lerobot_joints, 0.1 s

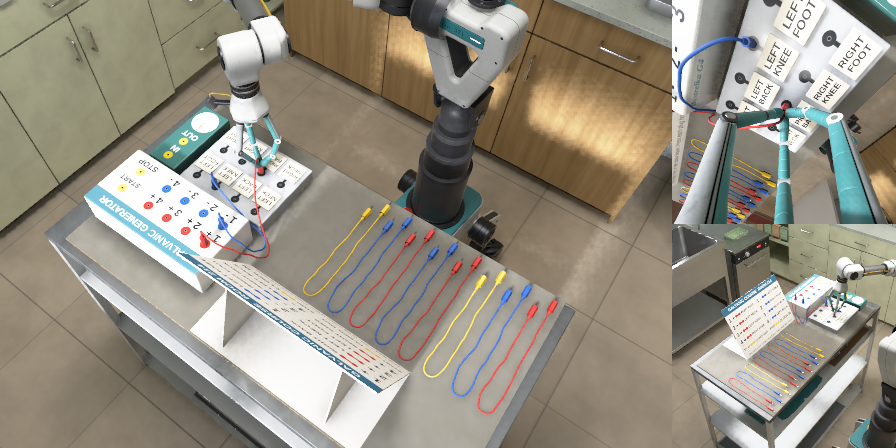R joints 105 57 -87 121 99 -89 -122, 545 -207 92, 5 12 -99, -99 -10 -7, 3, tips 0 -8 200, 7 5 200, -6 4 199. Torso joints 275. Base. Camera 1078 501 1157, -41 -36 -84, -67 74 1
{"j1.pos": 104.6, "j2.pos": 57.5, "j3.pos": -87.3, "j4.pos": 120.5, "j5.pos": 99.2, "j6.pos": -89.0, "j7.pos": -122.5, "grip.pos": 1, "thumb_x.pos": 0.0, "thumb_y.pos": -7.9, "thumb_z.pos": 199.6, "index_x.pos": 6.7, "index_y.pos": 5.1, "index_z.pos": 199.7, "middle_x.pos": -5.5, "middle_y.pos": 3.8, "middle_z.pos": 199.4, "t1.pos": 275.1, "forward.pos": 0.0, "left.pos": 0.0, "turn_left.pos": 0.0}

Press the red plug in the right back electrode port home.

{"j1.pos": 103.5, "j2.pos": 57.6, "j3.pos": -87.8, "j4.pos": 120.5, "j5.pos": 98.1, "j6.pos": -88.1, "j7.pos": -122.8, "grip.pos": 0, "thumb_x.pos": 0.0, "thumb_y.pos": 0.9, "thumb_z.pos": 196.5, "index_x.pos": -3.3, "index_y.pos": -2.0, "index_z.pos": 195.6, "middle_x.pos": 2.5, "middle_y.pos": -1.3, "middle_z.pos": 195.4, "t1.pos": 275.0, "forward.pos": 0.0, "left.pos": -0.1, "turn_left.pos": 0.0}
